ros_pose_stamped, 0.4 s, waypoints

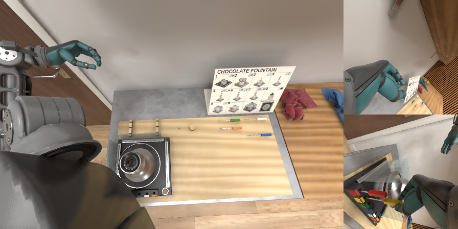R -61 91 212, 63 -37 -68, 51 86 0, 2, tips 16 34 124, 16 58 125, 7 45 65, -10 42 57. L 158 490 467, 53 -77 -34, -82 -57 0, 14, tips 15 -32 124, 21 -61 125, 4 -61 125, -13 -61 122. Base. Head 57 68. Camera 191 48 869, 20 31 -93, 84 -54 0
right_pose: {position: {x: -0.0611, y: 0.0915, z: 0.2116}, orientation: {x: 0.242, y: 0.884, z: -0.105, w: 0.386}}
right_gripper: {position: 0.0022}
right_thumb: {thumb_x: 0.0164, thumb_y: 0.0343, thumb_z: 0.1243}
right_index: {index_x: 0.0158, index_y: 0.0581, index_z: 0.1254}
right_middle: {middle_x: 0.0068, middle_y: 0.0448, middle_z: 0.0647}
right_ring: {ring_x: -0.0101, ring_y: 0.0424, ring_z: 0.0569}
left_pose: {position: {x: 0.1576, y: 0.4904, z: 0.4669}, orientation: {x: 0.727, y: -0.379, z: 0.507, w: 0.267}}
left_gripper: {position: 0.0138}
left_thumb: {thumb_x: 0.0149, thumb_y: -0.0323, thumb_z: 0.1242}
left_index: {index_x: 0.0212, index_y: -0.0614, index_z: 0.1252}
left_middle: {middle_x: 0.0038, middle_y: -0.0609, middle_z: 0.1252}
left_ring: {ring_x: -0.0129, ring_y: -0.0612, ring_z: 0.1217}
base: {forward: 0.0000, left: 0.0000, turn_left: 0.000}
head: {pan: 0.999, tilt: 1.190}

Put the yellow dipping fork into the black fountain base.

right_pose: {position: {x: -0.0612, y: 0.0922, z: 0.2069}, orientation: {x: 0.243, y: 0.884, z: -0.105, w: 0.386}}
right_gripper: {position: 0.0000}
right_thumb: {thumb_x: 0.0171, thumb_y: 0.0408, thumb_z: 0.1224}
right_index: {index_x: 0.0168, index_y: 0.0518, index_z: 0.1234}
right_middle: {middle_x: 0.0067, middle_y: 0.0448, middle_z: 0.0649}
right_ring: {ring_x: -0.0101, ring_y: 0.0424, ring_z: 0.0579}
left_pose: {position: {x: 0.1577, y: 0.4907, z: 0.4671}, orientation: {x: 0.727, y: -0.379, z: 0.507, w: 0.267}}
left_gripper: {position: 0.0141}
left_thumb: {thumb_x: 0.0149, thumb_y: -0.0321, thumb_z: 0.1242}
left_index: {index_x: 0.0213, index_y: -0.0612, index_z: 0.1252}
head: {pan: 0.996, tilt: 1.190}
